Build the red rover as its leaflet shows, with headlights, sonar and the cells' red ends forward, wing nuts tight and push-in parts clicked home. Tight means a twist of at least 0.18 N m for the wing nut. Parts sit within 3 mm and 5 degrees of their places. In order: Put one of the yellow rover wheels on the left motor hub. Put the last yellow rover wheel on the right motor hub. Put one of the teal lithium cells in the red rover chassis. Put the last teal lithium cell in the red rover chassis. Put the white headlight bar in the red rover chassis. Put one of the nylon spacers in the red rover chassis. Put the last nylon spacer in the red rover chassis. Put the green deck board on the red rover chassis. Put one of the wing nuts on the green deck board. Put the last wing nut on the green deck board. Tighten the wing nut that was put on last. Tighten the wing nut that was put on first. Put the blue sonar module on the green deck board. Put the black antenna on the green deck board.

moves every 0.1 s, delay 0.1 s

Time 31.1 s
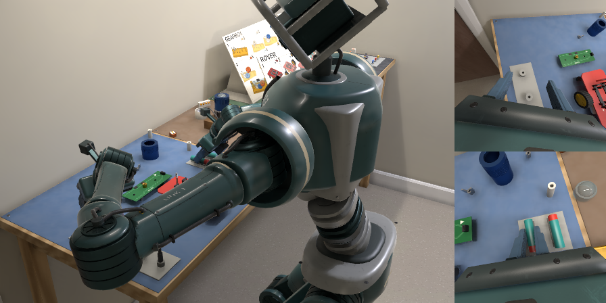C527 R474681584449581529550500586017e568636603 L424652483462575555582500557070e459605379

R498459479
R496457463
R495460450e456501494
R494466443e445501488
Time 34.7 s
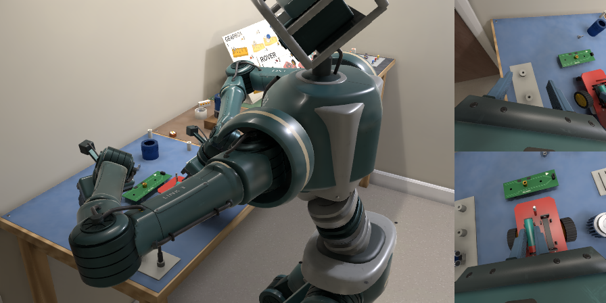C527 R470668521450582529550500586017e508609578 L424652483462574555582500557070e459604379

R500506500
R500507500
R500508500
hold
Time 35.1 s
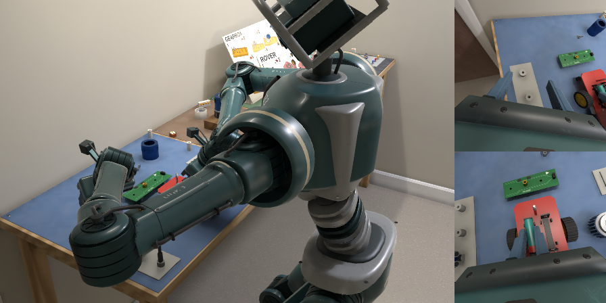C527 R470669521449581529551500586017e508610578 L424652483462574555582500557070e459604379

R501504500499500499500
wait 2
R500501500
R500499500
hold
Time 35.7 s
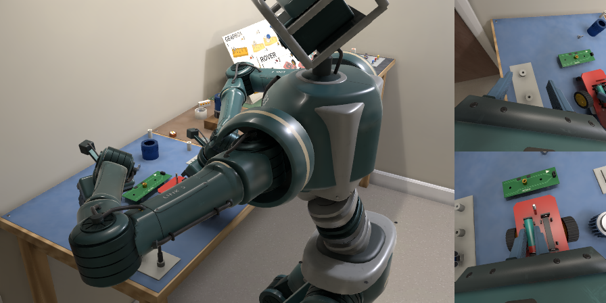C527 R470669521450581529551501586017e508611578 L424653483462575555582500557070e459604379

hold
hold
R500500500500500500515
R500501500500500500509
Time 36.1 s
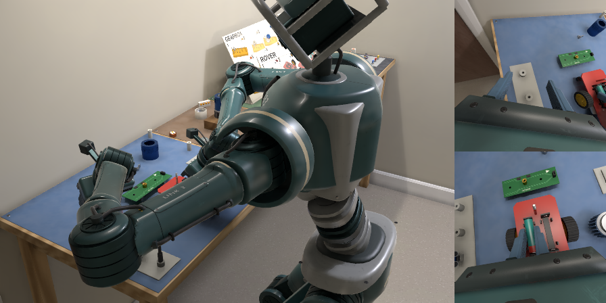C527 R470669521450582529551500586017e508610578 L424652483462575555582500557070e459604379

R501501500
hold
hold
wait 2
R505487500500500499514
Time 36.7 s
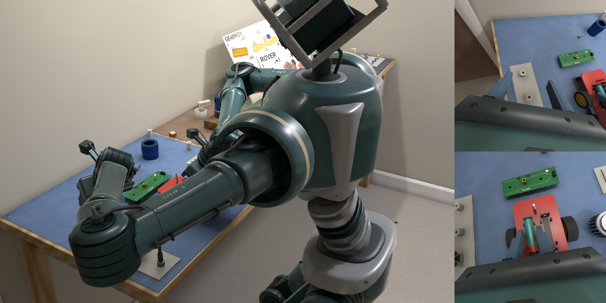C527 R470670521450582529551500586026e508611578 L424652483462575555582500557070e459604379

R511476503
R515476521498499497500
R517486542497499495500
R517494555497500495500
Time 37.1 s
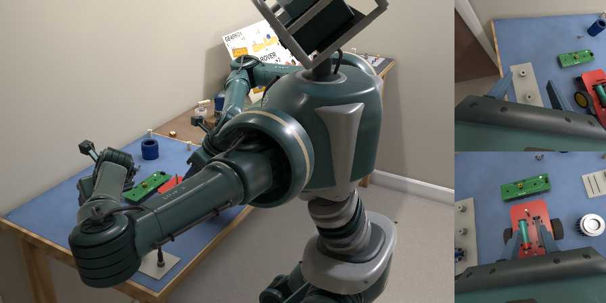C527 R474662526453584527550500587040e511607582 L424653483462574555582500557070e459604379

R515498557497500495500e557488544
R514501557497499495500e561487538
R513502557497499495500
R513504557498499495500
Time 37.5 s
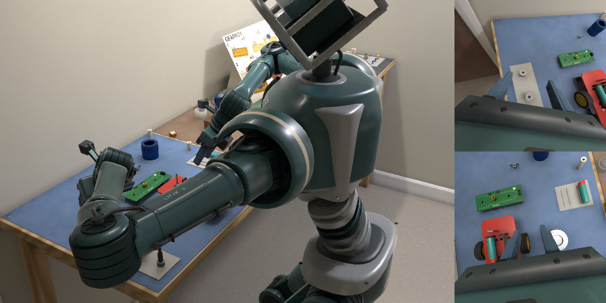C527 R480661550458588523549501587040e533602602 L424653483462575555582500557070e459604379

R512505558498500495500
R512507557498500495500
R511509557497500495500e546497506
R509511553497499495500
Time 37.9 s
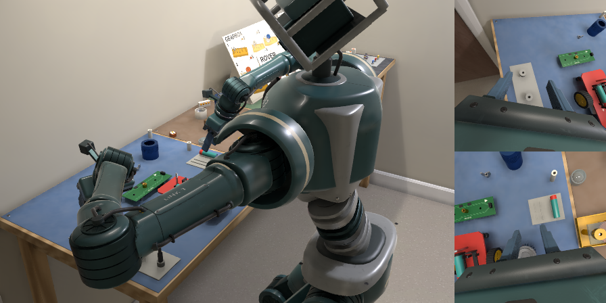C527 R484664574465592519549500587040e558601610 L424652483462574555582500557070e459604379

R507512546498499496500
R504514535
R501513524500500498500
R500508513500500499500
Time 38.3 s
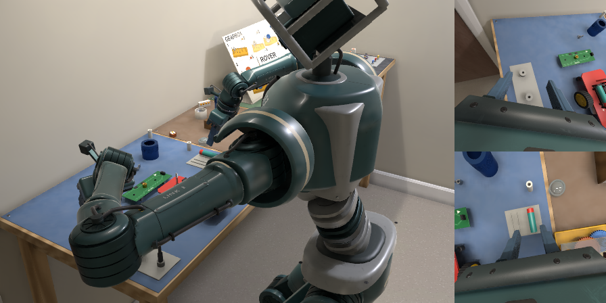C527 R486669591469594516548500588040e570601611 L424653483462575555582500557070e459604379

R500503504
hold
hold
hold
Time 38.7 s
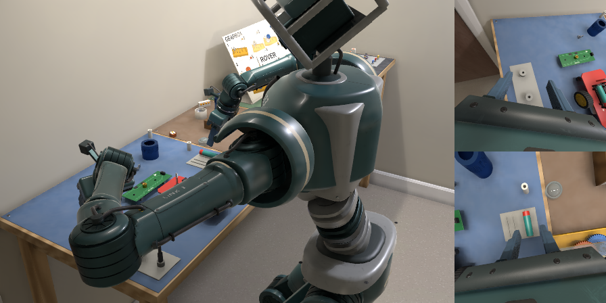C527 R486670593470594516548500588040e571602611 L424652483462575555582500557070e459604379

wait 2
R494507500500501500500
R490515500500502500500
R489520501
R490520503500501500500
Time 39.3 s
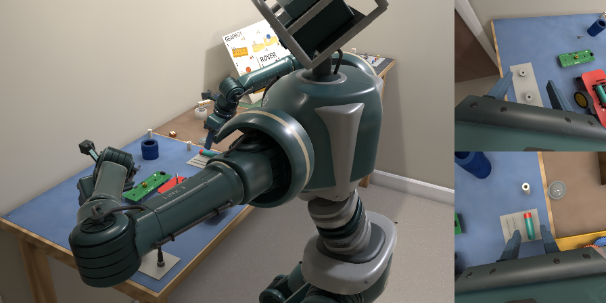C527 R483674593470594517549500587040e568603611 L424653483462575555582500557070e459604379

R492519504500501500500
R494515503
R497509501
hold
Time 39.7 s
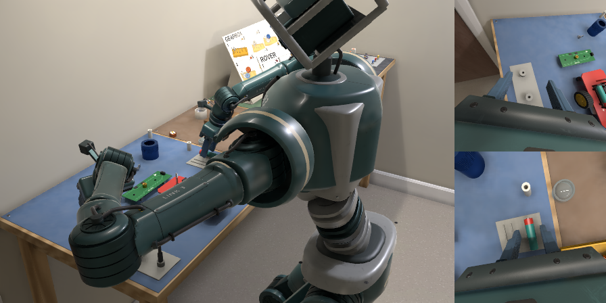C527 R480681594470594517550500587040e563606611 L424652483462575555582500557070e459604379

hold
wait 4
R500500500500500500469
hold
hold
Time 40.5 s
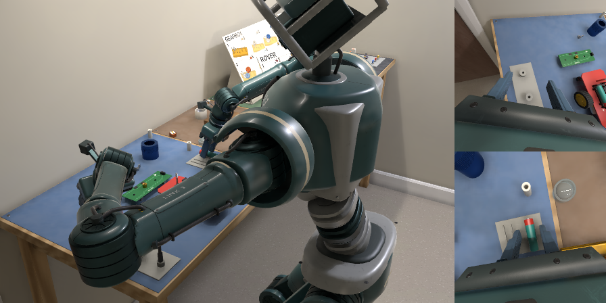C527 R480682594470594517550500587034e563607611 L424652483462575555582500557070e459604379

hold
hold
R500500500
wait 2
R500491498500496498500e500491501
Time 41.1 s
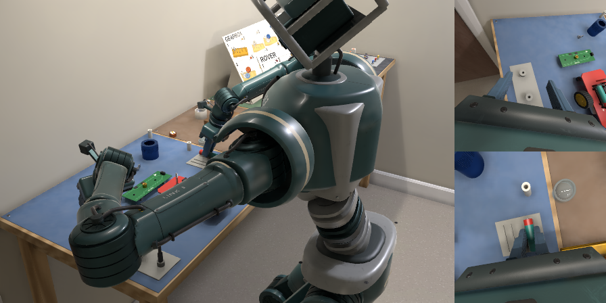C527 R480682594470594517550500587017e563607611 L424652483462575555582500557070e459604379

R500483495501490496500
R499480488504479492500
R499484481505468488500
R498486475505462486500
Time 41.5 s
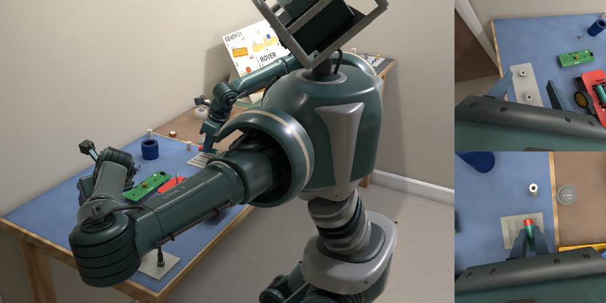C527 R480677592473595515536495593017e562603611 L424652483462574555582500557070e459604379

R498487472504460486500
R498488470502459487500
R497488470501458488500e475489494
R497489469500459489500e474490493
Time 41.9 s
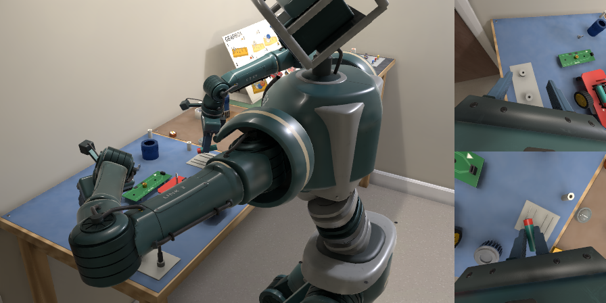C527 R480671581485598509479488597017e553599609 L424653483462575555582500557070e459604379

R497490468499459489500e475491493
R497490467498458490500
R497491467497458491500
R497492466495458492500
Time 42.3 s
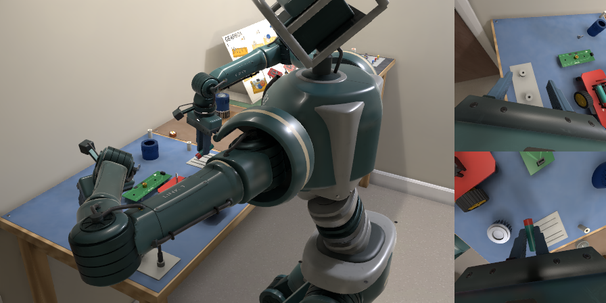C527 R479666568497600502427496568017e543595606 L424652483462575555582500557070e459603379

R497492466494458493500
R497492467493458493500
R497493467492459494500
R497494466490459495500
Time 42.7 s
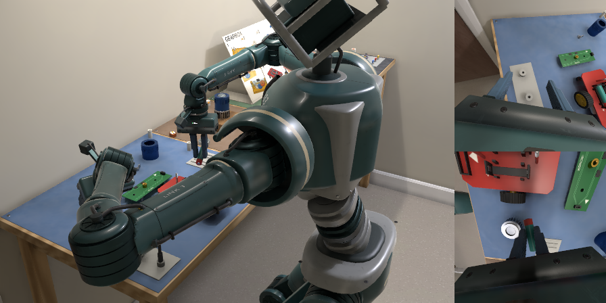C527 R478663554508600496401509514017e532595601 L424653483462575555582500557070e459603379

R497495466489459495500
R497496467488459496500
R497497468487459497500e479506484
R498499471486462498500
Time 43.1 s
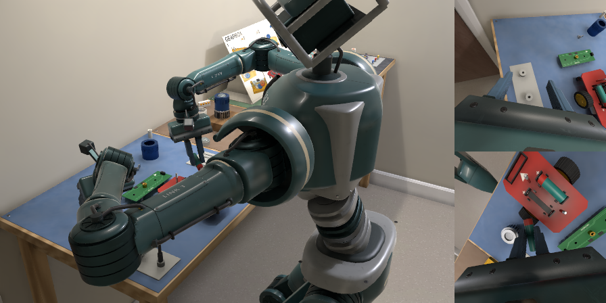C527 R477661540520597489412513455017e523598594 L424652483462575555582500557070e459603379

R498500475487467499500
R499504480490475500500
R499507486493484500500
R499506493497492500500
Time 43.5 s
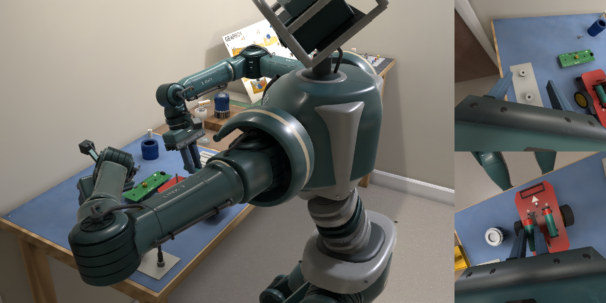C527 R477661529529594483443503418017e516602588 L424652483462575555582500557070e459603379

R500503497499497500500
R500500500
hold
hold
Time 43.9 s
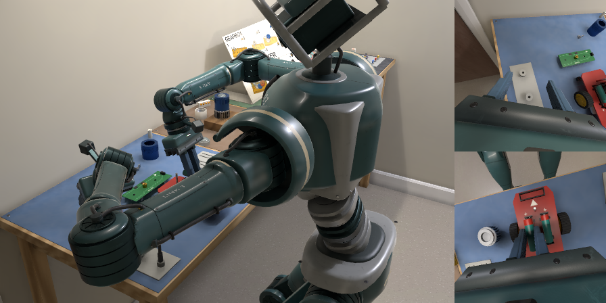C527 R477662527531594482449500414017e515603587 L424652483462575555582500557070e459603379

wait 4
R500501500
R501503499
R501505499
R501505498
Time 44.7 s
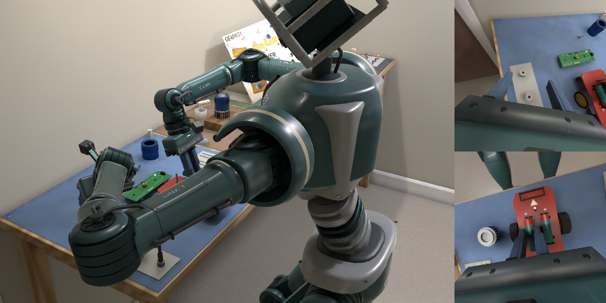C527 R477663527531594482449500414017e515603587 L424653483462575555582500557070e459603379

R501505499
R501505499
R500505500
R500505500
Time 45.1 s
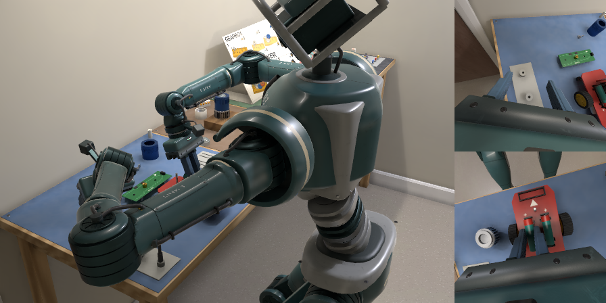C527 R478665526531594482449500414017e515605587 L424652483462575555582500557070e459603379

R500505500
R500505500
R500504500
R500505500
